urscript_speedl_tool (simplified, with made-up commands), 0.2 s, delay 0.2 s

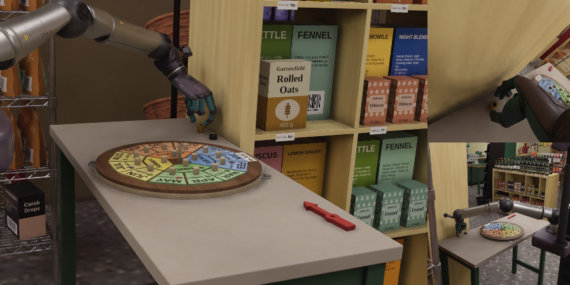R -18 398 1721, 11 99 11, 85 -4 -52, 33, tips 15 22 124, 23 70 126, 6 71 125, -10 40 66, -21 40 59. Base. Camera 437, 1 26 97, 100 -5 0

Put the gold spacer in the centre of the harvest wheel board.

speedl(in_tool([-0.003, 0.000, 0.012, 0.00, 0.00, 0.00]), a=5)
rq_move(204)
set_thumb([0.000, 0.007, 0.000])
set_index([0.000, -0.020, 0.000])
set_middle([0.000, -0.015, 0.000])
set_ring([0.000, 0.000, 0.000])
set_little([0.000, 0.000, 0.000])
set_base([0.000, 0.000, 0.00])
